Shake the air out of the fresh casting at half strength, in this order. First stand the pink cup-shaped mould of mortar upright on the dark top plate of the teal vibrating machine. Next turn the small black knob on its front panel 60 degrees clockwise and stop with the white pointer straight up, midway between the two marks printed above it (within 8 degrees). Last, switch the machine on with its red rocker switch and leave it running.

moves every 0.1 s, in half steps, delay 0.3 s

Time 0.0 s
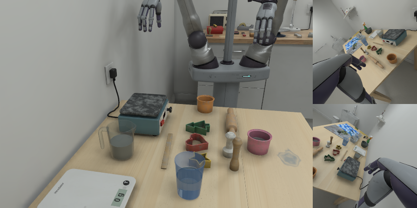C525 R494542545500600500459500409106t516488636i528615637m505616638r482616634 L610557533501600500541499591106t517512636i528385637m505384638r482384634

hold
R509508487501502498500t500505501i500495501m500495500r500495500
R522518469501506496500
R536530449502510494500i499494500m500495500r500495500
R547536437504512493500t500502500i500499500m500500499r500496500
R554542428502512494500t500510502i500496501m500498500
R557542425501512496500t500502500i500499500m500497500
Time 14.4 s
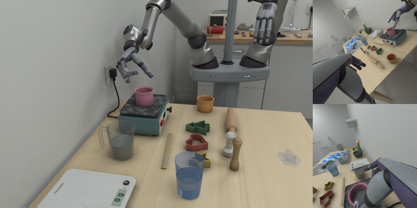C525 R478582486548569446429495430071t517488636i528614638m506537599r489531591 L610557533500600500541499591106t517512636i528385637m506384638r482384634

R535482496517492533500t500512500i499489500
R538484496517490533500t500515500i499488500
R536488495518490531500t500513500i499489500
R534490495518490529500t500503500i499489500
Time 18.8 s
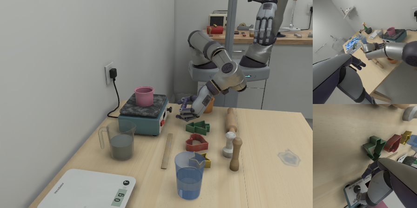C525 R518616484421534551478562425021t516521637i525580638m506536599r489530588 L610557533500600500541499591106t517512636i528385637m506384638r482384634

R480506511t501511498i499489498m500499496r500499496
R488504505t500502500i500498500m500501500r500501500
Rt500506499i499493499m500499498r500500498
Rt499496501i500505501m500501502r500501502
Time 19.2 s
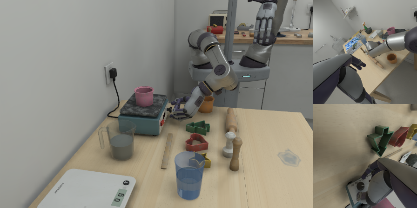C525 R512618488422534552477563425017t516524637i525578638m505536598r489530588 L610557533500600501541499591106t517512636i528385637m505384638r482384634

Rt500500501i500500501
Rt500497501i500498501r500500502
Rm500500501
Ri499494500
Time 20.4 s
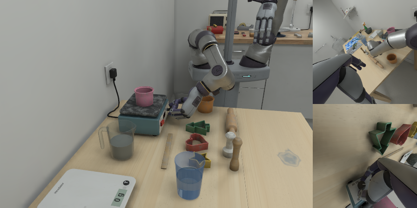C525 R510619488422534552477563425005t517530636i524567638m505536596r489530586 L610557533500600500541499591106t517512636i528385637m506384638r482384634

Rm500498495r500499495
Rm500499495r500499495
Rm500499495r500499495
Rm500499495r500499495
R502498501492500501500m500499495r500500495
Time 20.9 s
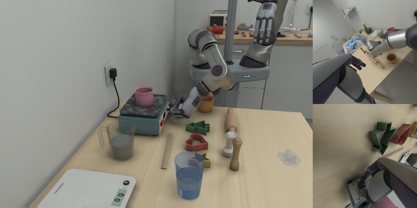C525 R510619488422534552477562425002t516531636i524566638m505533589r489528579 L610557533500600500541499591106t517512636i528385637m505384638r482384634

R502496501483502501500
R502496501477502502500m500500496
R502496501473502503500
R500494503472502502500
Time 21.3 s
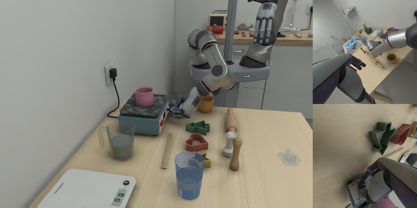C525 R510619488421535551477561424002t516531636i524566638m506532583r489527573 L610557533500600501541499591106t517512636i528385637m505384638r482384634

R500494503472504499500
R500494503470506498500
R500494503471506496500
R500496503471506496500
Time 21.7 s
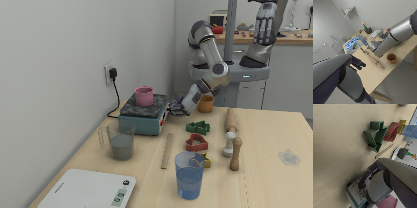C525 R510619489422542545475545414001t515532636i524567638m506532579r489528571 L610557533500600501541499591106t517512636i528385637m505384638r482384634

R500496503470506495500t505518495i498478491r500500499
R500496503471504494500
R500496503473504495500
R502496504471502496500
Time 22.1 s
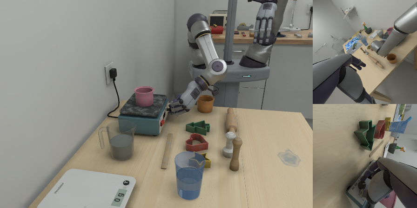C525 R510618489424553538472526408001t514532636i524567638m506532579r489528571 L610557533500600501541499591106t517512636i528385637m506384638r482384634

R500496506470502495500
R500498506471502494500
R499498504471502494500
R500498506471502494500
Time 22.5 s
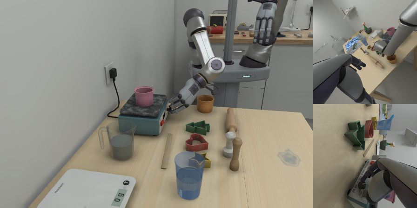C525 R510618489427563527470506405001t515532636i524567638m505532579r489528570 L610557533500600501541499591106t517512636i528385637m506384638r482384634

R500498506472502492500t506518495
R500498506474500493500
R500500506476500495500
R499500504479500497500
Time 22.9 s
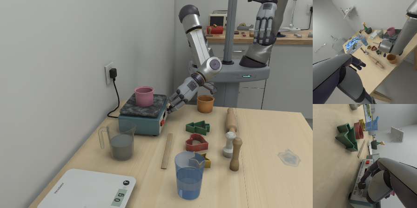C525 R510618490431571513469487406001t514532636i524567638m506532579r489528570 L610557533500600501541499591106t517512636i528385637m506384638r482384634

R500500503481500497500
R500500503486498498500
R502502504487498499500t507518495i498477490
R502502501
